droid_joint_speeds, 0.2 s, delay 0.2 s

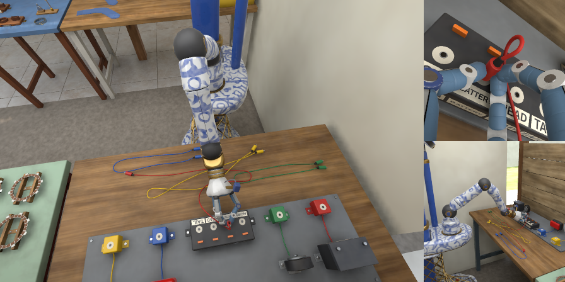R joints 15 48 16 106 -9 -36 80, 734 8 69, 90 12 -43, 15 -99 4, 6, tips 0 -17 144, 10 5 142, 1 5 144. Torso joints 480. Base. Camera 836 -33 764, -52 2 -85, 7 100 -2

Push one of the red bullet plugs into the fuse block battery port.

[0.01, 0.03, 0.00, -0.01, -0.02, -0.01, 0.00, 0.79, 0.000, 0.000, 0.000, 0.000, 0.000, 0.000, 0.000, 0.000, 0.000, 0.000, 0.000, 0.000, 0.00]
